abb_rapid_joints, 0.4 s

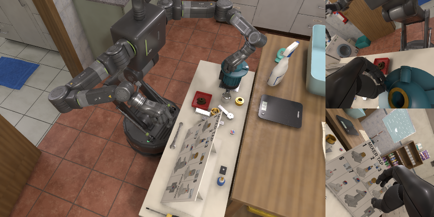R joints 112 106 -93 136 69 -51 9, 386 -392 1071, 42 -20 -88, 86 41 32, 35, tips 15 22 125, 24 72 126, 6 72 125, -10 40 66, -21 39 60. L joints 91 33 -86 69 125 -95 -93, 487 150 974, 0 0 -100, 66 75 0, 5, tips 16 -35 125, 24 -55 126, 7 -56 125, -10 -41 59, -21 -41 53. Torso joints 285. Base. Camera 708 -831 1976, -33 46 -82, 85 53 -4
T_ROB_R: MoveAbsJ [111.5,105.8,-93.0,136.1,69.1,-51.2,9.0], vmax, fine, tool0;
T_ROB_R: g_MoveTo 35.4;
T_ROB_R: Set_thumb [15.0,21.6,124.6];
T_ROB_R: Set_index [23.6,72.1,125.8];
T_ROB_R: Set_middle [6.3,71.9,125.1];
T_ROB_R: Set_ring [-9.8,40.1,66.2];
T_ROB_R: Set_little [-21.1,38.7,59.7];
T_ROB_L: MoveAbsJ [91.3,32.5,-86.3,68.7,124.9,-94.8,-92.6], vmax, fine, tool0;
T_ROB_L: g_MoveTo 5.5;
T_ROB_L: Set_thumb [15.7,-34.9,125.0];
T_ROB_L: Set_index [23.7,-54.7,125.8];
T_ROB_L: Set_middle [6.5,-56.1,125.0];
T_ROB_L: Set_ring [-9.9,-41.4,58.6];
T_ROB_L: Set_little [-21.3,-40.7,53.2];
Set_torso [284.6];
Set_base [0.0,0.0,0.0];

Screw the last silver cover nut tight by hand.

T_ROB_R: g_MoveTo 35.6;
T_ROB_R: Set_thumb [15.2,21.2,124.5];
T_ROB_R: Set_index [23.6,72.1,125.7];
T_ROB_R: Set_middle [6.2,71.2,125.0];
T_ROB_R: Set_ring [-9.8,40.2,66.2];
T_ROB_R: Set_little [-20.8,38.6,59.8];
T_ROB_L: MoveAbsJ [94.3,47.0,-90.9,90.5,118.0,-64.2,-49.2], vmax, fine, tool0;
T_ROB_L: g_MoveTo 11.2;
T_ROB_L: Set_thumb [15.9,-31.4,125.3];
T_ROB_L: Set_index [24.0,-57.7,126.0];
T_ROB_L: Set_middle [6.6,-59.2,125.3];
T_ROB_L: Set_ring [-10.0,-41.5,58.4];
T_ROB_L: Set_little [-21.0,-40.5,53.8];
